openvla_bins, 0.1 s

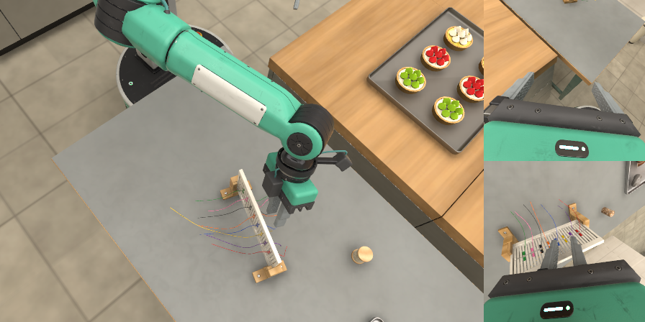R 68 106 701, -17 73 66, 38 67 -64, 24. L 85 -428 939, -22 93 31, -98 -22 -3, 110. Camera 828, 7 -38 -92

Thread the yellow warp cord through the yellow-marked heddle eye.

128 131 130 128 128 128 55 128 128 128 128 128 128 255
